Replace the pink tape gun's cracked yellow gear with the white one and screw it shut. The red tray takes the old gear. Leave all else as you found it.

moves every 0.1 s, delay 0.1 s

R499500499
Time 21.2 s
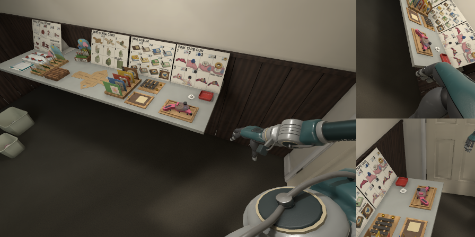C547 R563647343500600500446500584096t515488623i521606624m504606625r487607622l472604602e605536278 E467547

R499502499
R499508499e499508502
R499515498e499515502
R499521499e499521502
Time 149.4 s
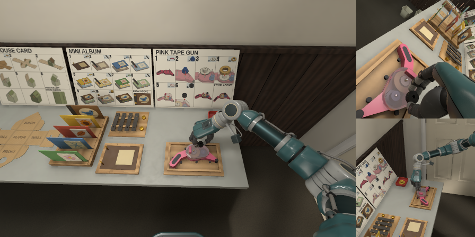C552 R519658337501600499400501504017t513529624i524561625m506561625r490543556l478542551e591603274 E500552

R498500498501550500500
R498500498500549500500e494523472
R498500498500549500500
R498500498500551499500t506526491
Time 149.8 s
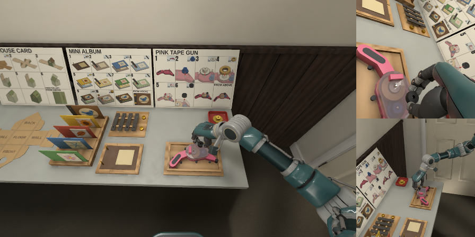C552 R519658337500600500430500571017t513529624i524561625m507562625r490543556l478541551e592610260 E500552

R498500499500554499500
R498500499500556499500
R498500499500556499500
R498500499500556499500
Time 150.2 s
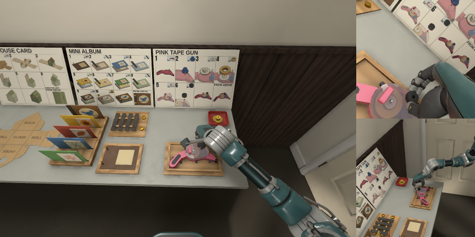C552 R519657337499600500500500600017t514529624i524561625m507561625r490543556l478541551e577625254 E500552

R498500500500556499500
R498500499500544499500
R498500499499522499500
R498500499499506499500
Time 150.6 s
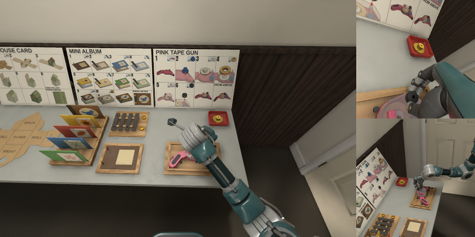C552 R519657338499600501568500573017t514529624i524561625m507561625r490543556l478541551e553634256 E500552

hold
hold
Rt503514496i499493498m499494497
Rt499500500i500499500m500499500
Rt500499500i500501500m500501500
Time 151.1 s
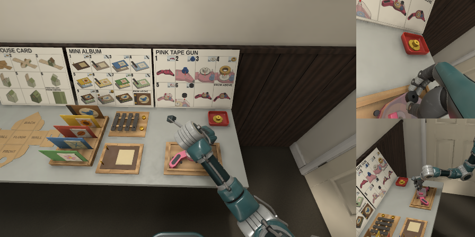C552 R519657338500600500572500569018t514529624i524562626m506562625r490543556l478541551e551634257 E500552

R499500499500499500500t500498500i500502500m501501500
Rt500498500m500502500
R499500499500495500500t500497500i500502500m500502500
R499500499500475500500t501494500i499509500m500509500r500498503l500500501e531494495
R500500499500453500500t501496500i499508500m500509500r500499503l501498505
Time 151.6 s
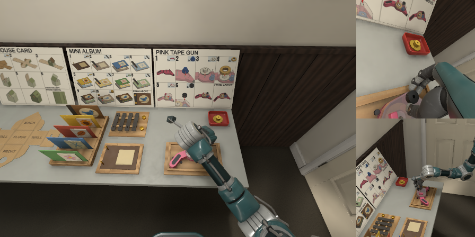C552 R519658337500600500570500572023t514526624i525564626m507565626r490543556l478541551e552634257 E500552

R501500498500442501500i499505500m500507499r500498506l501499504
R500499498500439501500m500501500e567469496
R500498499501439501500l501499503
R500498499501440502500r500500502
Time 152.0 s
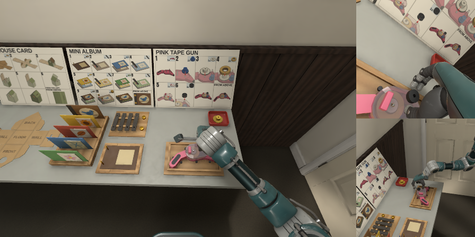C552 R519658337501600499499501600035t515522624i523571626m507573625r490541562l478540555e576626254 E500552

R501498500500445502500r500500502l501499503
R501498501500450502500r500500502l500500502
R500498501501451502500r500500502e518463530
R500498500501452501500l500500501e510466534
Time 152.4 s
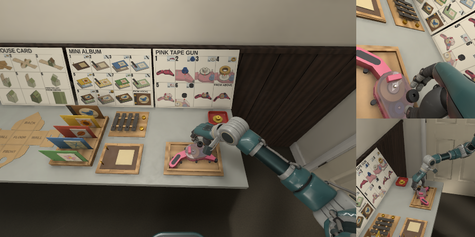C552 R519658337501600499426501567035t515522624i523571626m507572626r490541564l479539559e592610262 E500552

R502499501500452501500
R501499501500448501500
R499499500500444501500
R498499500500441501500
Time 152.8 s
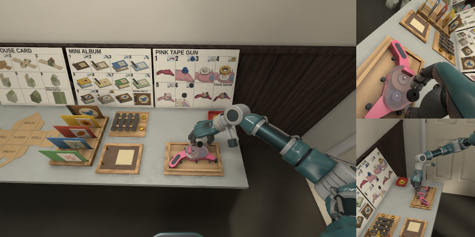C552 R520658337501600500400501501035t515522624i523571626m507572626r490541566l479539559e591601275 E500552

R498499500500440500500
R498498500500439500500
R498498500500441500500e460486536
R499498500499461499500
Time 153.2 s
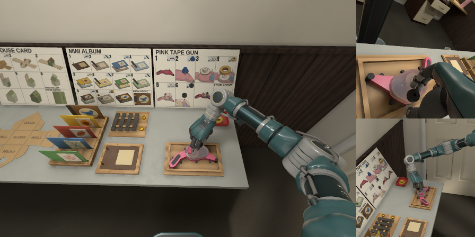C552 R520658337499600501435500424035t515522624i523571626m507572626r490541566l479539559e576599291 E500552

hold
R500499498500497499500
hold
hold
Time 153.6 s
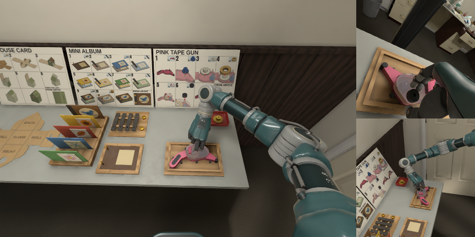C552 R520658337500600500465500406035t515522624i523571626m507572626r490541566l479539559e570596297 E500552

Rt500503500i500497500m499497500
R499499499500501500500t500505500i500494500m499494500
R499499499t500505500
Rt500505500i500494500m500494500
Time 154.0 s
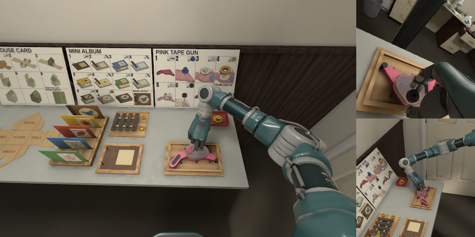C552 R520658337500600500465500406030t515524624i523569626m506569626r490541566l479539559e570596297 E500552

Rt500505500i500494500m500494500
R499500499500501500500t500504500i500499500m500499500
Rt500501500i500498499m500498499
Rt501510497i499494498m500494497r500500499l500500499
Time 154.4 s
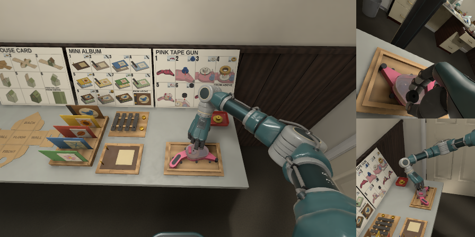C552 R519658337500600500464500407021t515529625i524564626m506565626r490541566l479539559e570596297 E500552

R499500499500501500500t502519494i499488497m500489496r500500497l501500497
R499499499500505500500t503525490i498486495m500486494
R499499499500525499500t502524491r500500497l501501497
R499500499500547499500t502524491i497486495r500500497l501501497
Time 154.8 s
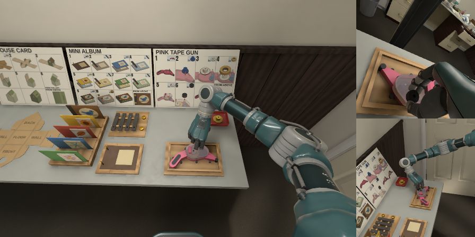C552 R520658337500600500461500408018t515531624i524562626m506564625r490541563l479539557e571596297 E500552

R500500498501558500500
R500499498501560500500r500500497l500500498e541507461
R500499499500559500500i498487496l500500498
R500500499500558500500m499486495r500501497l500500498
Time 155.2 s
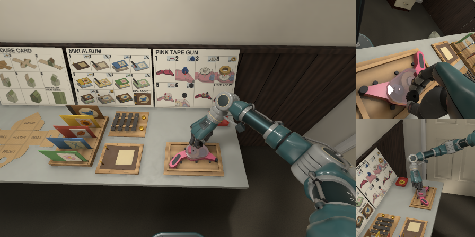C552 R519658337501600500408501462017t514530624i523562625m507564625r490541560l479540554e585600283 E500552

R499500499500555500500e524505463
R498499498501553500500e509520460
R498500498501551500500t504525491r500501498l500501499e497530461
R498500498500550500500
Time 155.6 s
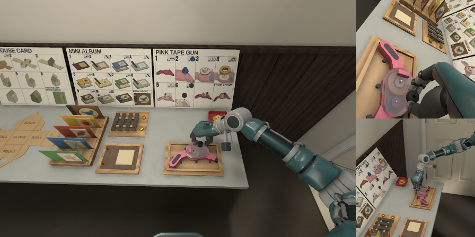C552 R519658337500600499409501542017t514530624i524561625m507564626r490541558l479540552e594604267 E500552

R498500499500550499500e482530476
R497500499500553499500
R497500499500558499500t505525491r499501499l500501499
R498500499500560498500
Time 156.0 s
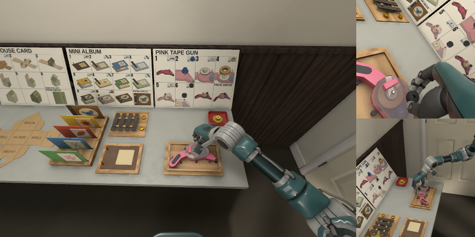C552 R519658337499600500463500593017t514530624i524561625m507564626r490542556l478541551e586618256 E500552

R498500500499561498500
R498500500499561499500
R497500499499555498500
R497500498499533498500
